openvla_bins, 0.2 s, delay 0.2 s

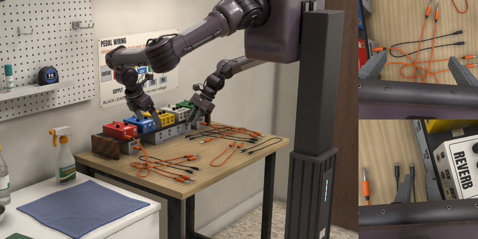R 55 8 2327, -52 85 9, -61 -45 65, 23. L -114 3 1953, 36 77 53, 62 22 -75, 110. Base. Camera 741, 1 -96 -28

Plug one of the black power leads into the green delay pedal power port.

125 141 128 137 131 124 46 128 128 128 128 128 128 254 128 128 128
